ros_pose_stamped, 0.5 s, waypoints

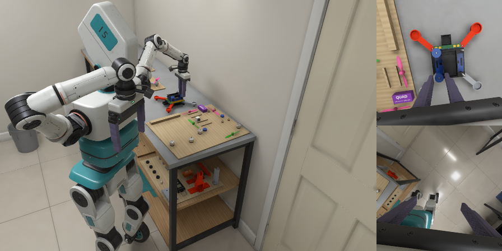R 318 -194 403, 0 0 -100, 0 -100 0, 128. L 18 764 83, 0 0 -100, -85 52 0, 32. Base. Camera 881 -875 1020, -37 75 -54, 89 46 3
right_pose: {position: {x: 0.3180, y: -0.1935, z: 0.4031}, orientation: {x: -1.000, y: 0.000, z: 0.000, w: 0.000}}
right_gripper: {position: 0.1280}
left_pose: {position: {x: 0.0175, y: 0.7642, z: 0.0835}, orientation: {x: 0.490, y: -0.872, z: -0.001, w: 0.001}}
left_gripper: {position: 0.0321}
base: {forward: 0.0000, left: 0.0000, turn_left: 0.000}

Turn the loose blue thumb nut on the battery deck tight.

right_pose: {position: {x: 0.3179, y: -0.1936, z: 0.4031}, orientation: {x: -1.000, y: 0.000, z: 0.000, w: 0.000}}
left_pose: {position: {x: 0.0174, y: 0.7644, z: 0.0835}, orientation: {x: 0.490, y: -0.872, z: -0.001, w: 0.000}}
left_gripper: {position: 0.0001}
base: {forward: 0.0001, left: -0.0001, turn_left: 0.000}
